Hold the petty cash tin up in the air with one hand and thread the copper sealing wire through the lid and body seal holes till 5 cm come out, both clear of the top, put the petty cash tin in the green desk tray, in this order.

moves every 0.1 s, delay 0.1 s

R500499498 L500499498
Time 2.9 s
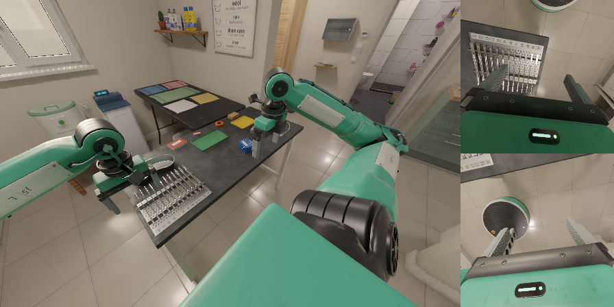C540 R528582358501600499570500571110e610567343 L428599317500600499430499429110e369559247

hold
R499499499500501500500 L500499499
R499500501500502500500
R498501502500503501500
R497502502499505501500e498503502
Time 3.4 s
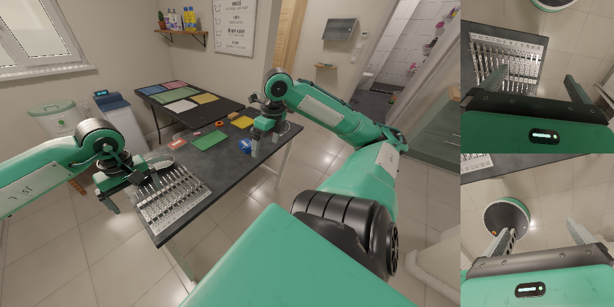C540 R528582359500600499572501569110e610567344 L428599317500600499430499429110e369559247

R496503503499506501500
R494504505499507502500
R494505506498508502500e496502503
R493505507498510501500e495504505
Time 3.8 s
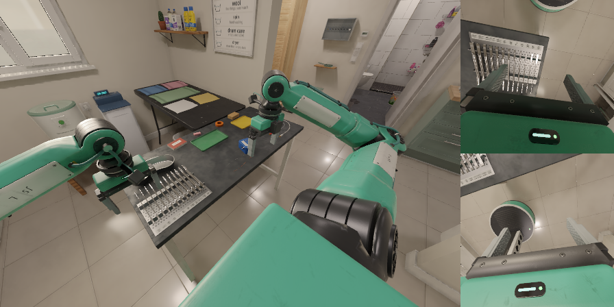C540 R526584361498600497578504562110e609568344 L428599317499600499430499429110e369559247

R492506508498511501500e495502505
R492507508498512502500e497503503
R491508509498513502500e496504504
R491509510498513501500e493503506
